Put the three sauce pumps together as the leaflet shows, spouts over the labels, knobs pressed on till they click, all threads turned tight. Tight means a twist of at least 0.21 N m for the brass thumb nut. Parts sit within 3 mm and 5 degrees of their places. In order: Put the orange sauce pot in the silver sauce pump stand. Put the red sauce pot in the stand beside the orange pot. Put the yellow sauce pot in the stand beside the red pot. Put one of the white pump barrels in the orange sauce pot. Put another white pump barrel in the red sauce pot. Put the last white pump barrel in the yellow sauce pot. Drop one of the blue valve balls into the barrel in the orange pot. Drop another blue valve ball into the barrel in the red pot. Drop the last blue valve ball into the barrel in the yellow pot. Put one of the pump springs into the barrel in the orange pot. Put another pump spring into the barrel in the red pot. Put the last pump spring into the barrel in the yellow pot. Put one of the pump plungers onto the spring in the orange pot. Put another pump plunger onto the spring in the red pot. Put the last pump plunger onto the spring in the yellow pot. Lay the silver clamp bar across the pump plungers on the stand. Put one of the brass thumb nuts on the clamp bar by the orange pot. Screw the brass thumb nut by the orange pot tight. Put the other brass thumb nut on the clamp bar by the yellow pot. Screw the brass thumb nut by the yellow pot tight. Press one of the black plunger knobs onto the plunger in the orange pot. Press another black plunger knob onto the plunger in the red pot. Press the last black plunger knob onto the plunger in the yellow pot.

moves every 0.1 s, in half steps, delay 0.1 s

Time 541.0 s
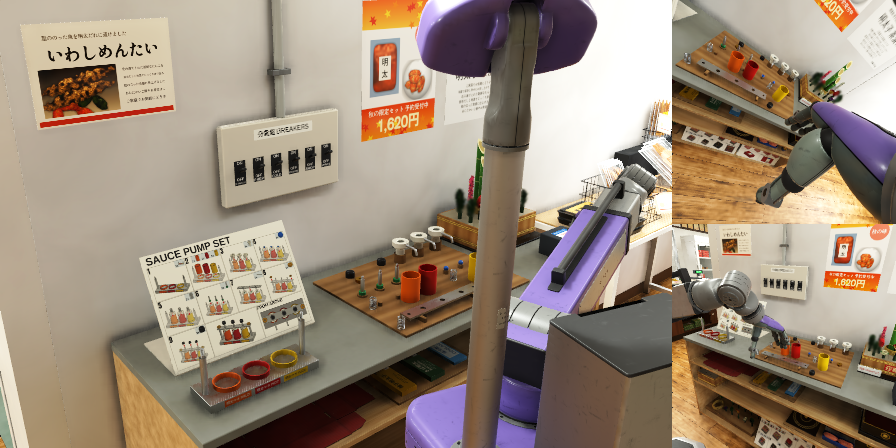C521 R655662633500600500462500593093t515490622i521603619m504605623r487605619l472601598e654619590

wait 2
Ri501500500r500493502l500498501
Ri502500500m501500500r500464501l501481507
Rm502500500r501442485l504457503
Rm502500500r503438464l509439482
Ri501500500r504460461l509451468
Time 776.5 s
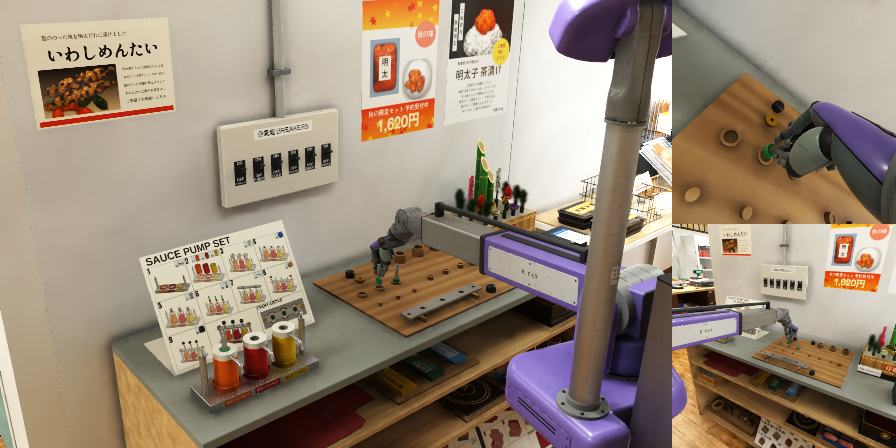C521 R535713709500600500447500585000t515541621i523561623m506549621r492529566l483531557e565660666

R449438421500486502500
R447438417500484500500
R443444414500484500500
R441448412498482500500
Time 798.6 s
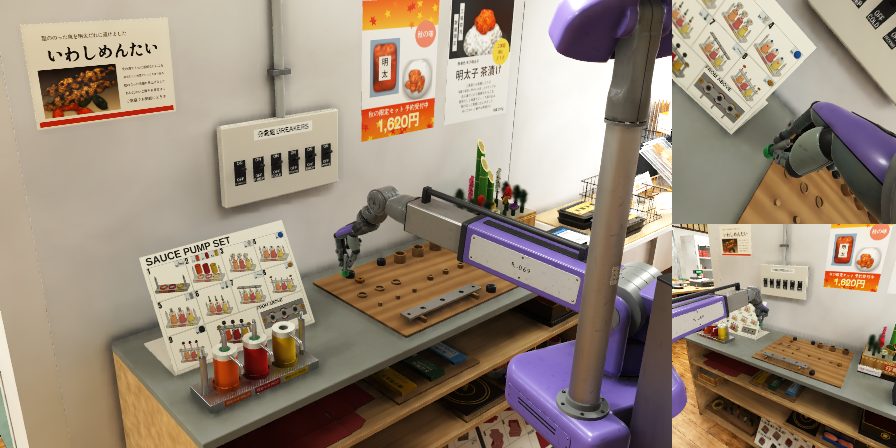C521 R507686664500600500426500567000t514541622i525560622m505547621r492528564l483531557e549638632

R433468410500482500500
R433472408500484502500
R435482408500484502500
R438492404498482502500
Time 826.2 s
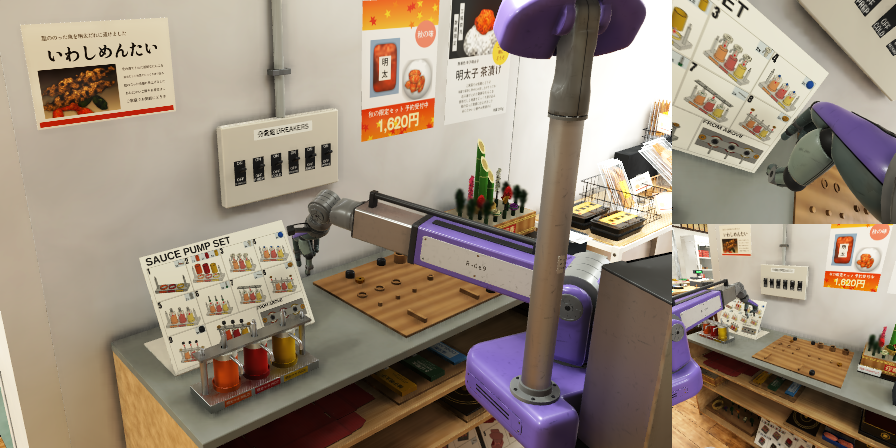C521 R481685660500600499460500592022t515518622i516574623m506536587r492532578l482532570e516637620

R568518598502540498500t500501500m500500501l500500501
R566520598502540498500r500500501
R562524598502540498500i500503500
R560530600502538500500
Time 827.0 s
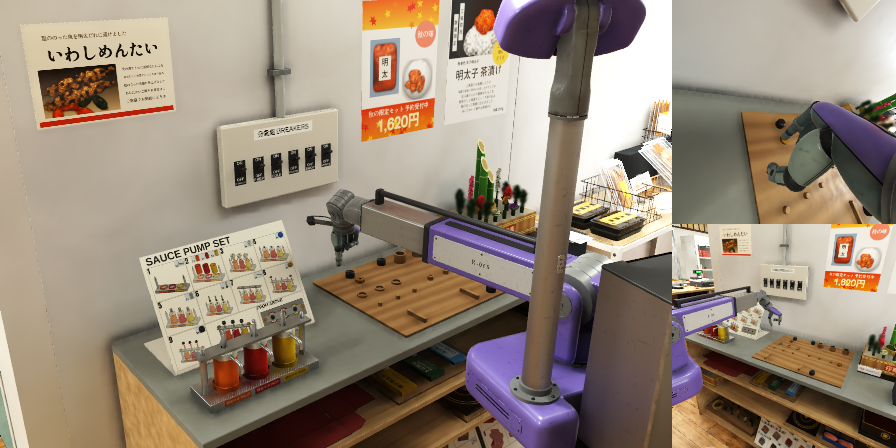C521 R504696696500600500508501600021t515520622i515575623m506536587r492531578l482532571e523646650

R557544591502534500500
R555546587502534500500
R546542573500530500500
R535540556500522500500
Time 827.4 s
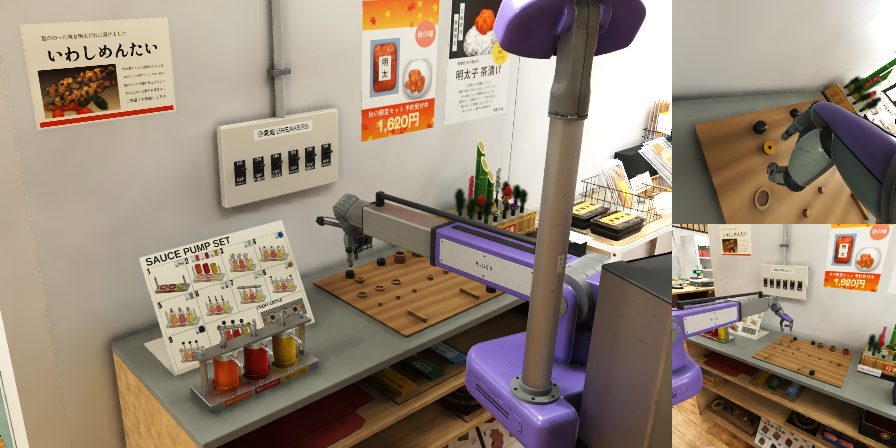C521 R515706716500600500534500594021t515520622i515575623m506536587r492531578l482532571e526653667

R522536535502512500500
R511530515502506498500
R506518502
hold
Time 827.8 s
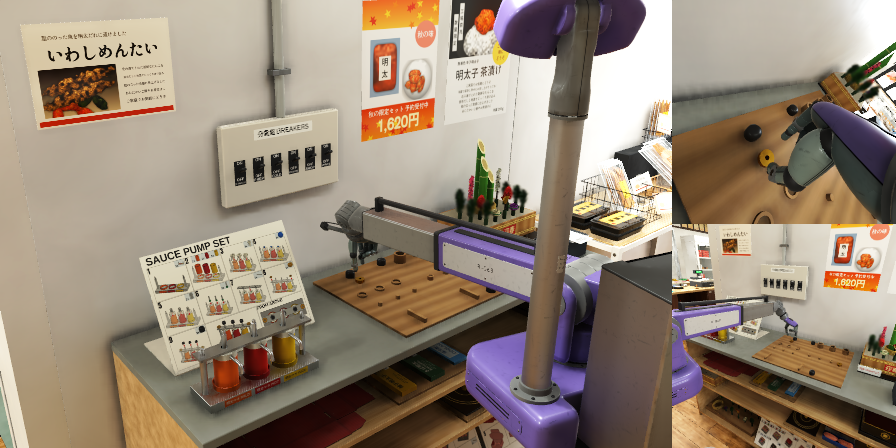C521 R519713722500600500542500591021t515520622i515575623m506536587r492531578l482532571e526660675

R502498498
hold
hold
R504512500
R504526500
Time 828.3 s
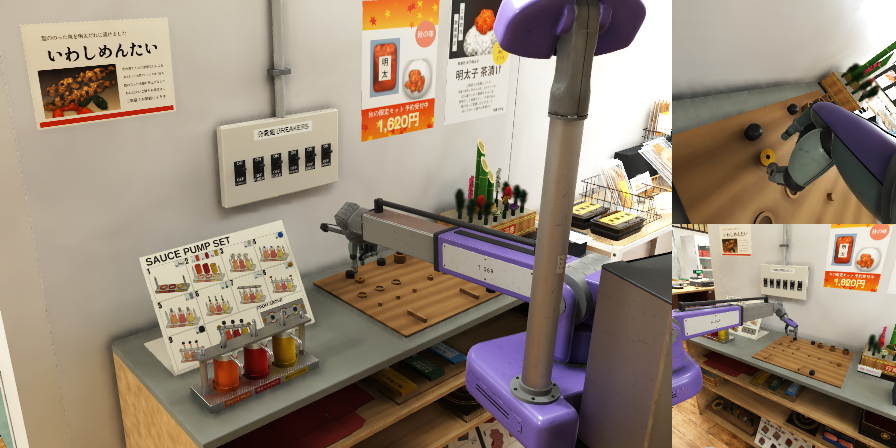C521 R519714722501600500542500591021t515520622i515575623m506536587r492531578l482532571e526661675

R504538498
R504540498
R504536498
R504528498
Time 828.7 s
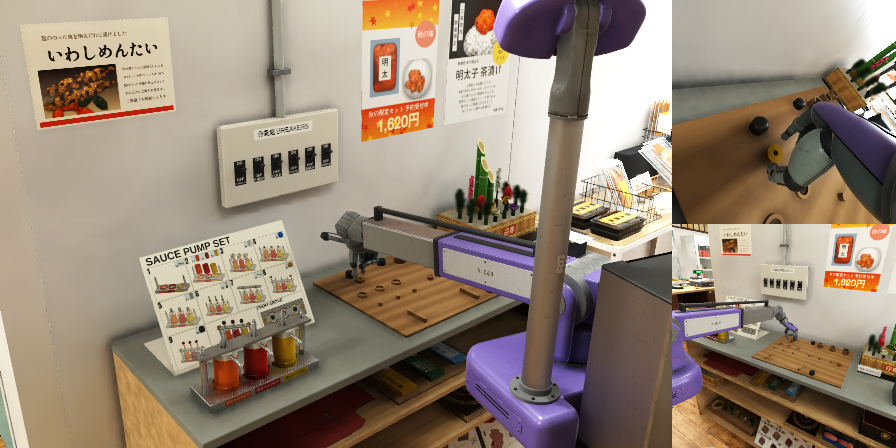C521 R519721722501600500542500591021t515520622i515575623m506536587r492531578l482532571e526667675

R502516498
hold
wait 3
Rt500502500i500499500
Rt500505500i500496500
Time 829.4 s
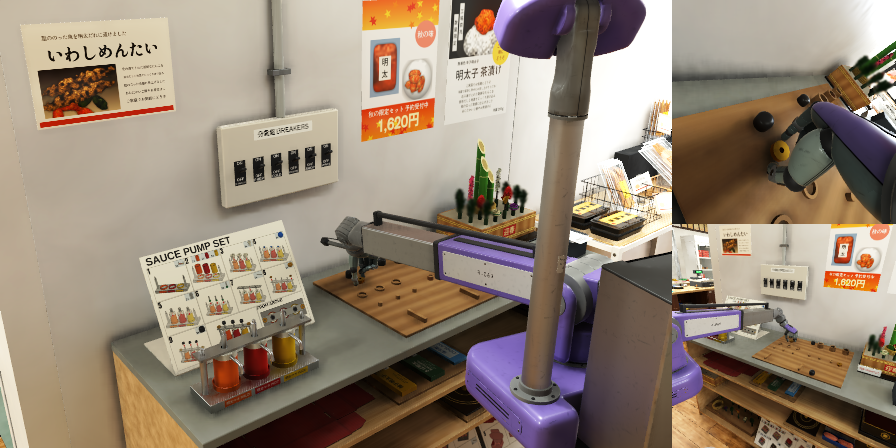C521 R519725722501600500542500591021t515520622i515575623m506536587r492531578l482532571e526671675

hold
Rt500504500i500496500
Rt500503500i500496500
Rt500503500i500496500
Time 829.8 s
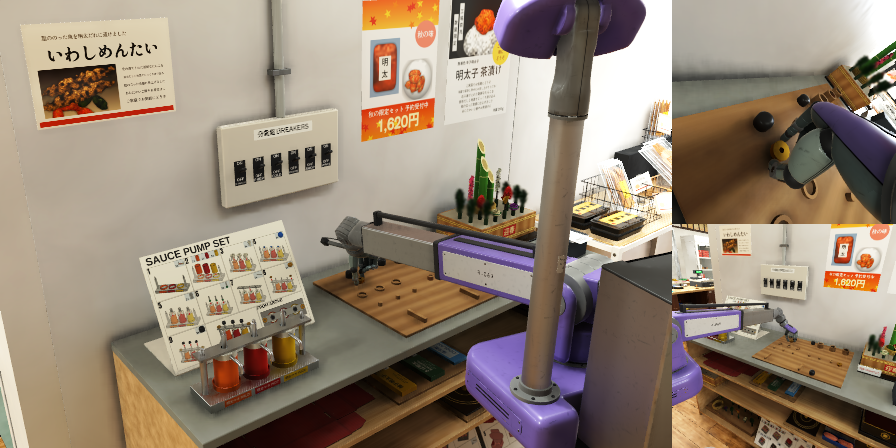C521 R519725722501600500542500591013t515525622i515571623m506536587r492531578l482532571e526671675

Rt500503500i500496500
Rt500504500i500495499
Ri500497500
Rt500504499i501495499m500500499
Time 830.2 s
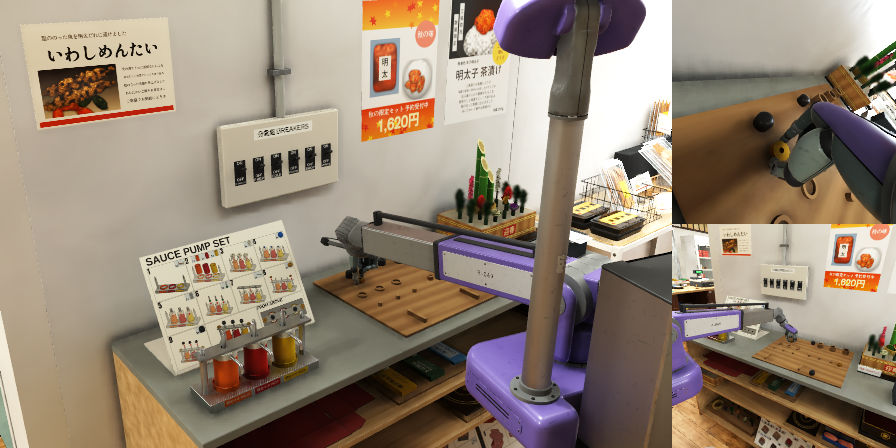C521 R519725722501600500542500591009t515527622i515567623m506536587r492531578l482532571e526671675

Rt501511497i502487498m500499496r500499496l501500497
Rt502518493i503480495m500498496l502499496
Rt502519493i503480495m500498496r500499496
Rt502520493i503479495m500498496r500499496l502499496
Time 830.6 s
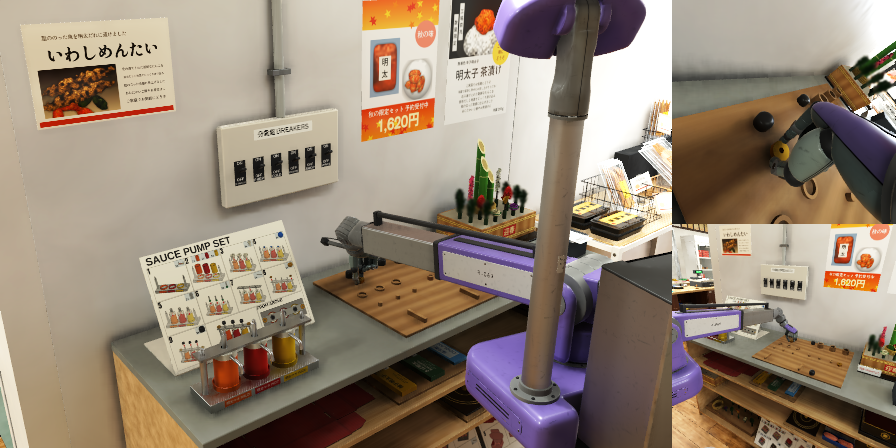C521 R519725722501600500542500591007t516528622i516566623m506535583r492531576l483531567e526671675

Rm500498496r500499496l501499496
Rm500499496r500499496
Ri503481495m500499496r500499496l501499496
Rm500499496r500499496
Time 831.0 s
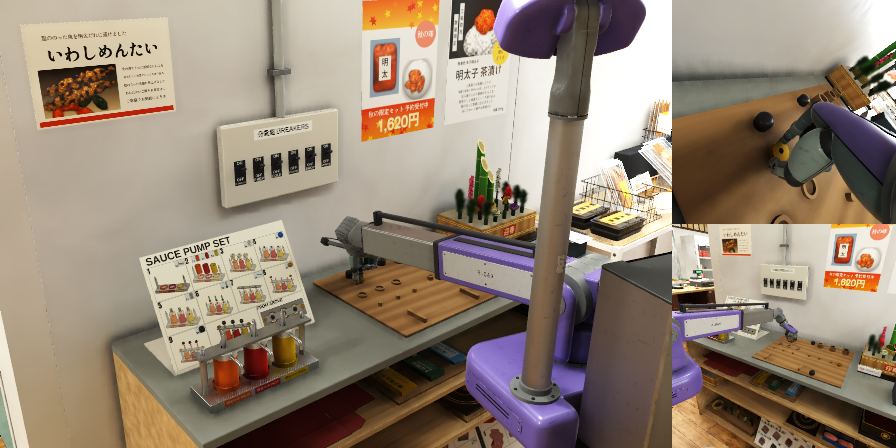C521 R519725722501600500542500591006t515528622i516564623m507533579r492529572l483530563e526671675

R502492498m500499496r500499496l501500497
R502482496t502520493m500499496r500499496
R497470490500498502500m500499496r500499496l500501498
R491462479500494500500
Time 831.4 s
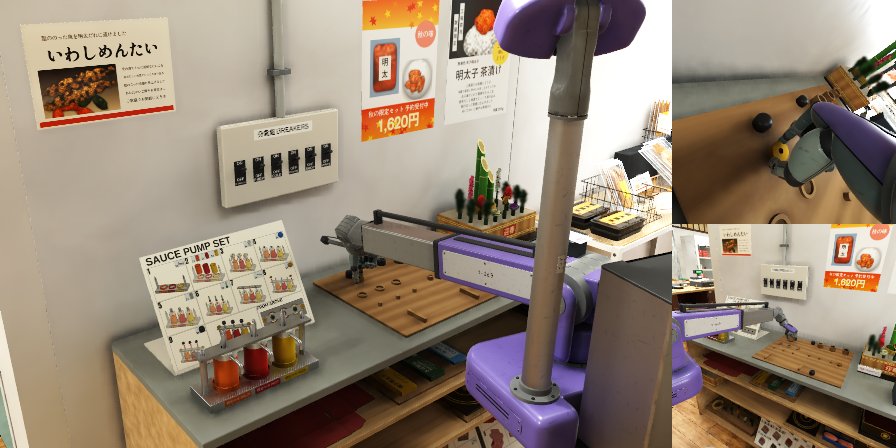C521 R519723722500600500542500591005t515527622i517564623m507532574r492528568l484530559e526670675

R482458467500488500500i501482495m500500497r500500497l500501499
R473452454500484500500
R463448444500480500500
R460446438500478500500t503521493m500501499r500501498
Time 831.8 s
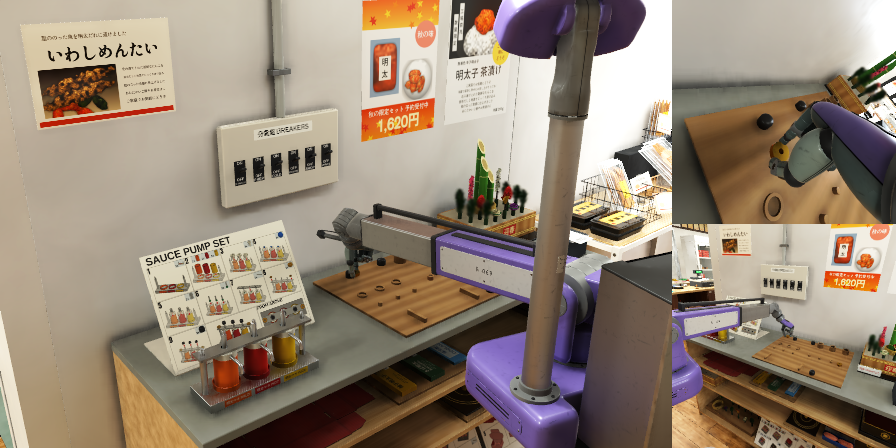C521 R516716716500600500536500593005t515527622i515564622m507532571r492528566l483531557e525663669

R458446435500478500500
R458448433500476502500
R458450431500476502500
R458452431500476500500
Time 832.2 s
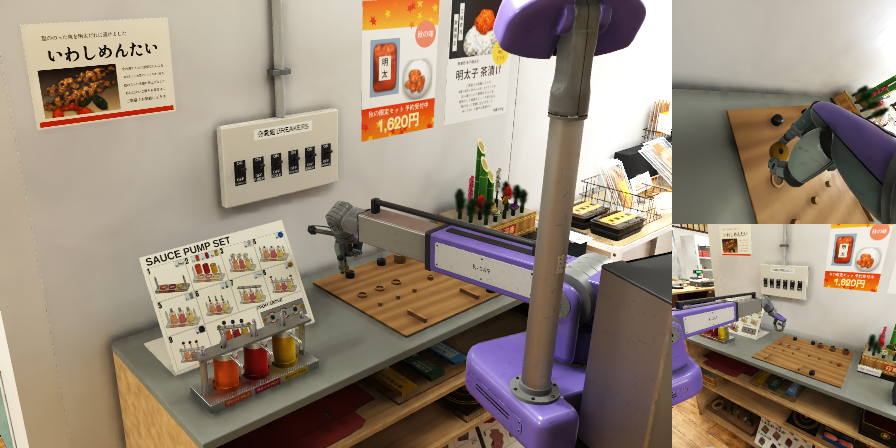C521 R506705702500600501519499598006t516527622i515564622m507533570r492529565l483531557e522655657

R456456429498476500500
R454458429498476500500
R452462427500476502500
R450468425500476502500
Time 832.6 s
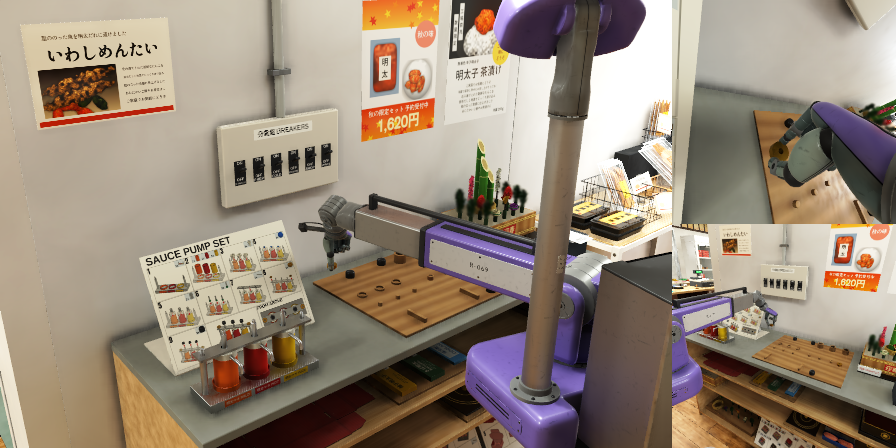C521 R497697688501600500503500600006t516527622i515564622m507533570r492529565l483531557e519647645

R452474427500476500500
R450478425498476500500
R448482423498474500500
R450482423500476502500
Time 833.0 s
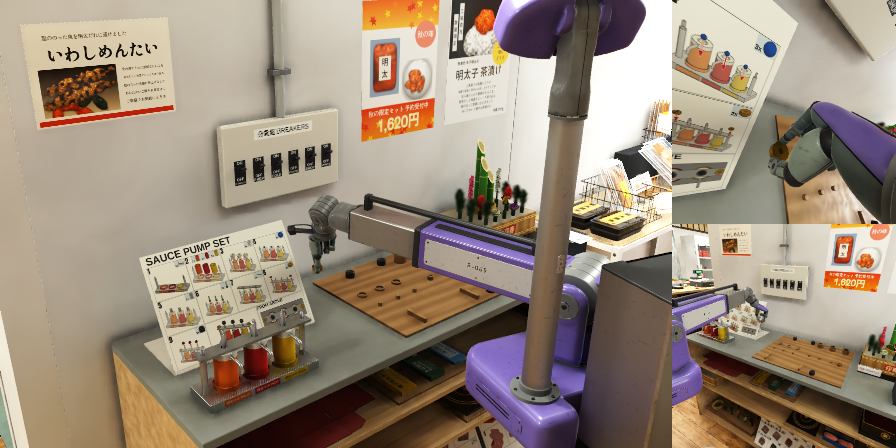C521 R488692676501600501488500599006t516527622i515564622m507533570r492529565l483531557e515643633

R452482423500476502500t501521492r499500498l501500500
R450480423500476502500
R450480423498474500500
R452478425498474500500
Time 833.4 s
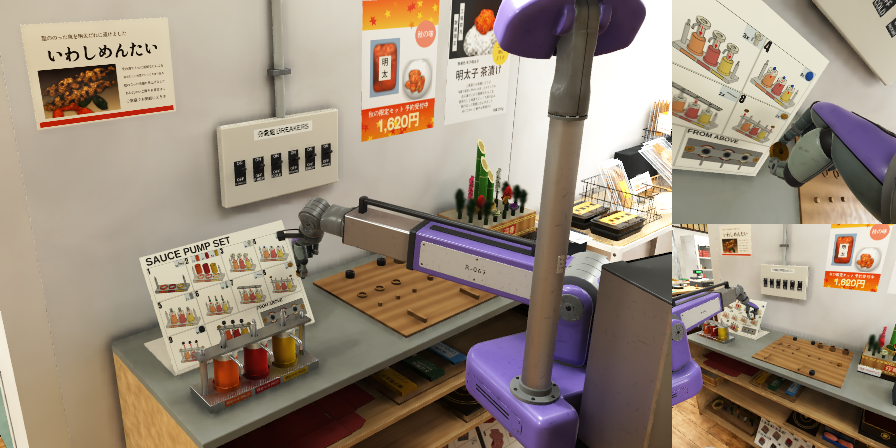C521 R477689660500600501472499596006t516527622i515564622m507533570r492529564l483531557e510640621

R452476425498476500500
R450474425500476502500
R450472427500476502500
R450470429500476500500
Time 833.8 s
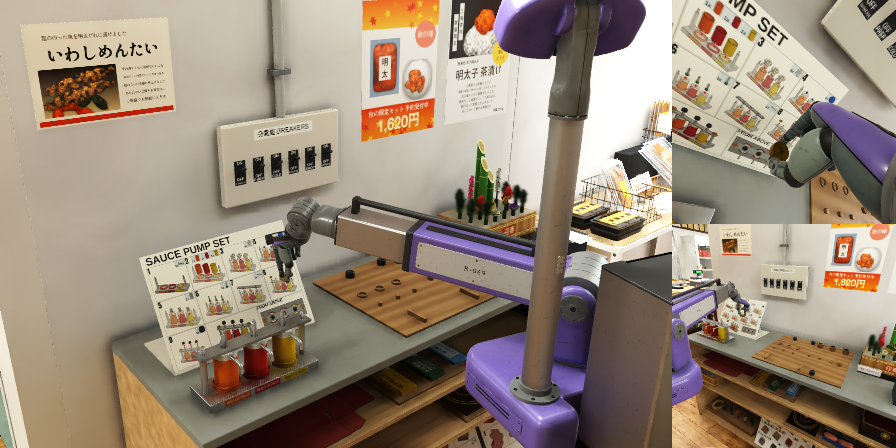C521 R466684644500600501454499589006t516527622i515564622m507533570r492529564l483531556e505637610

R450466429498476500500
R450464431498478500500
R448464431498478502500
R448468429500476502500
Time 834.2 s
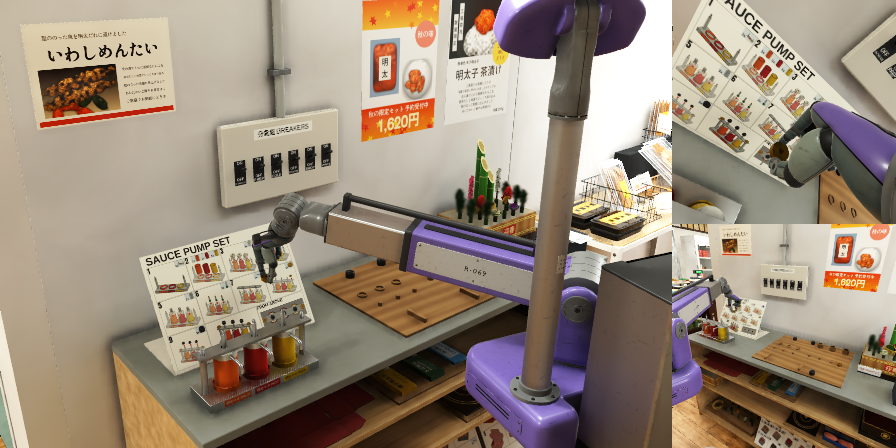C521 R456678630501600500441500581006t516527622i515564622m507533570r492529564l483531556e499632601

R450474429500476502500
R452482425500476500500
R452490423500474500500
R457498421498474500500
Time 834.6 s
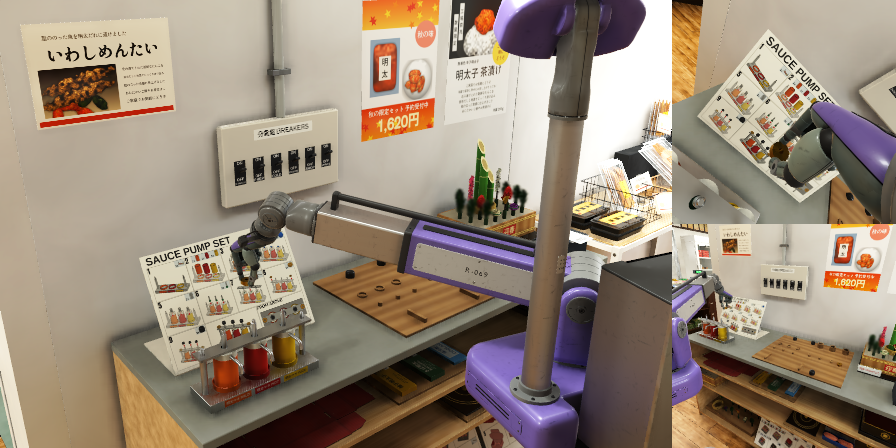C521 R445674615501600501429500570006t516527622i515564622m507533570r492529564l483531556e492628592

R461504420498474502500
R463512420498474502500
R465516420500474502500
R467520420500476500500
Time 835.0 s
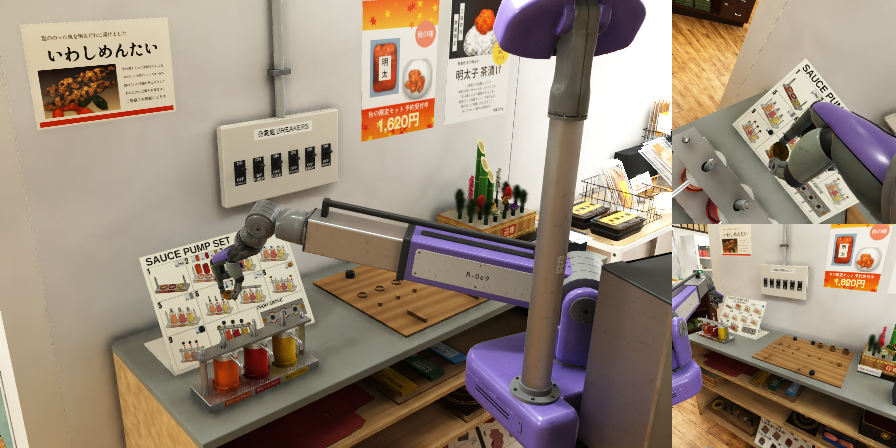C521 R438675602500600501418500558006t516527622i515564622m507533570r492529564l483531556e487628583

R469524418500476500500
R469528418498474500500
R471530422498474502500
R476528432500478502500
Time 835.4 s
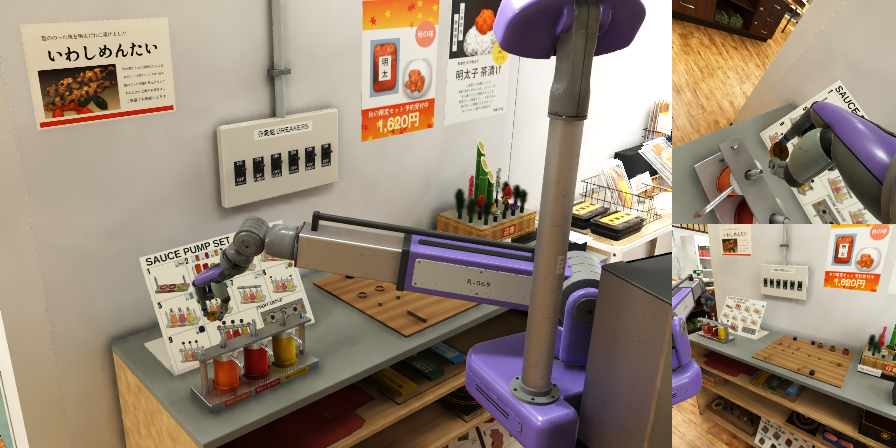C521 R430681584501600501409500541006t516527622i515564622m507533570r492529564l483531556e482633573

R481528445500484502500
R486526461498488500500
R493526478498492500500
R499524490
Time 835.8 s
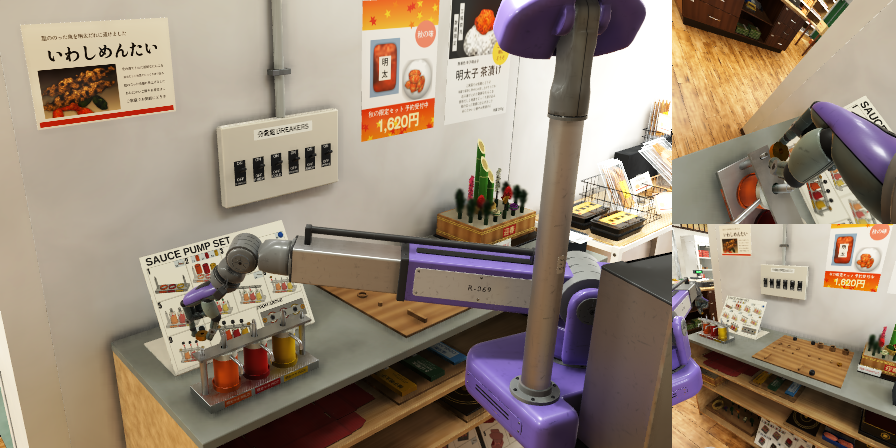C521 R426687574500600501405500531006t516527622i515564622m507533570r492529564l483531556e479638566

R502520498
hold
hold
hold
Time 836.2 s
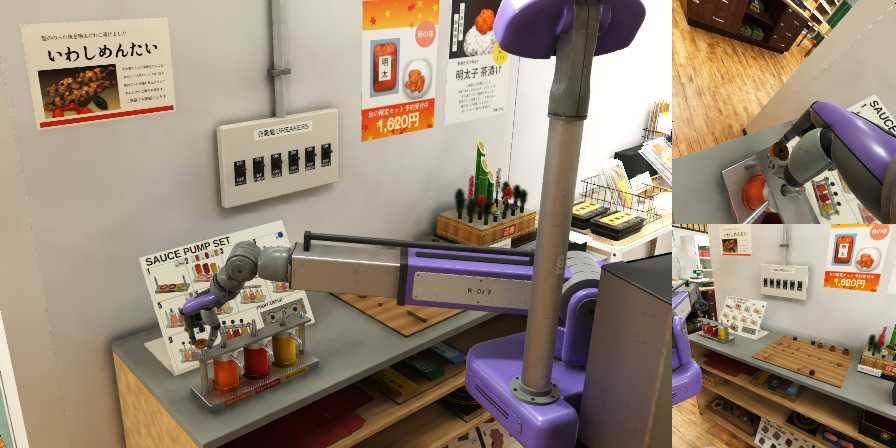C521 R426691573500600500405500530006t516527622i515564622m507533570r492529564l483531556e479641565

hold
R500500500
R500506500
R500508500
R500508500
R502508500
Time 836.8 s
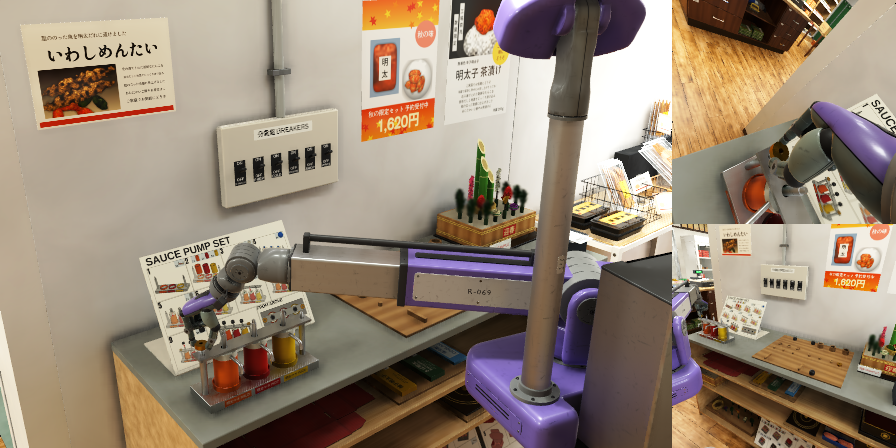C521 R426692573500600500405500530006t516527622i515564622m507533570r492529564l483531556e479642565

R502508500
R502508500
R502508500
hold
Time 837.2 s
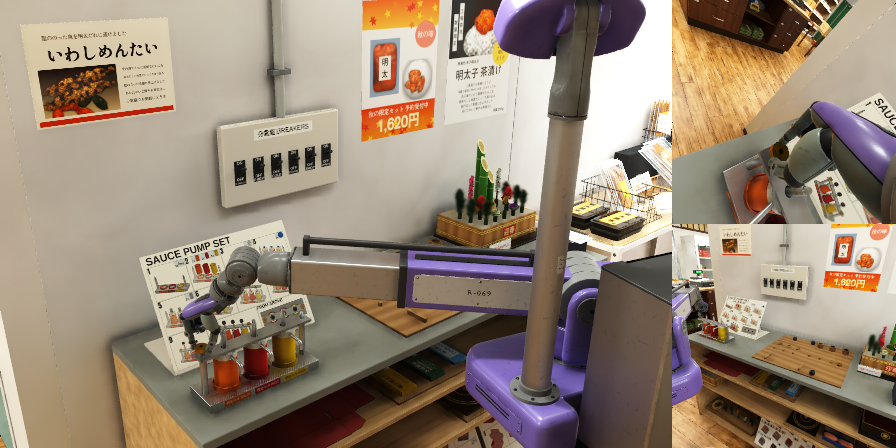C521 R426694573500600500405500530006t516527622i516564622m507533570r492529564l483531556e479644565

hold
hold
R500498502500506500500
R500498502500514500500
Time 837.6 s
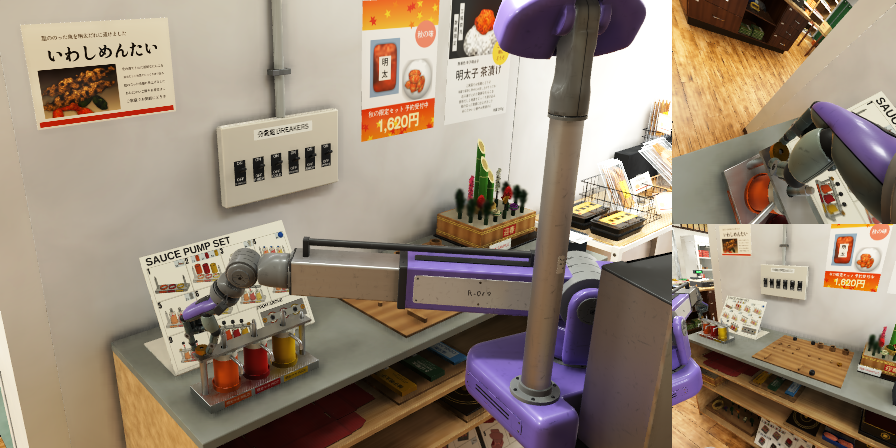C521 R426695573500600500405500531006t516527622i516563622m507533570r492529564l483531556e479645565

R502498500500530500500
R502498502500546500500
R502498502500570500500
R502498502500590500500
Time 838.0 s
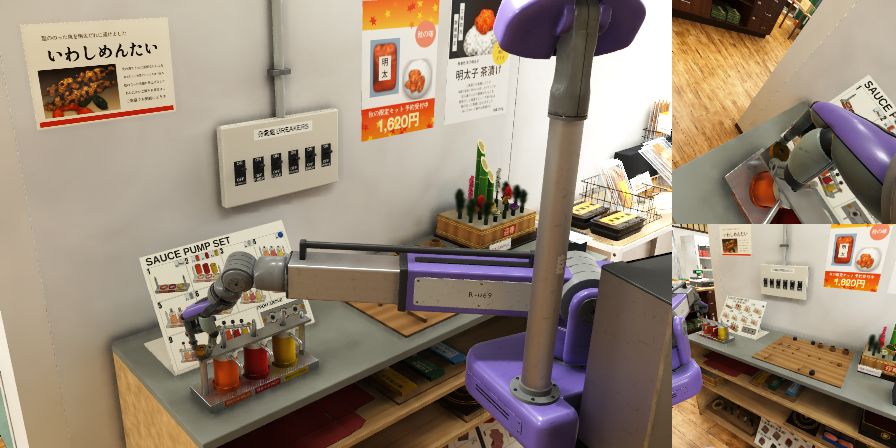C521 R426695573501600500415501552006t515526622i516563622m507533570r492529564l483531556e477645561

R502498502502602500500
R502498502502606500500
R502498502502608500500i502484496
R502498502502602500500
